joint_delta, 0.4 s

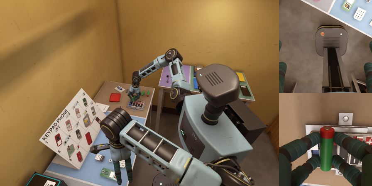R joints 29 118 -68 105 -74 45 13, 283 -596 58, 11 -8 -99, -89 43 -13, 13, tips 19 -13 131, 19 17 131, -19 15 131, -19 -14 131. L joints 148 19 -123 83 -36 92 -42, 440 86 394, 0 0 -100, 0 -100 0, 112, tips 19 66 131, 19 -66 131, -19 -66 131, -19 66 131. Torso joints 733. Base. Camera 432 364 965, -15 -73 -66, -98 20 0

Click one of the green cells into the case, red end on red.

R473489499546449452574487t500510496i500485494m500487495r500512495 L501501500502500499501500
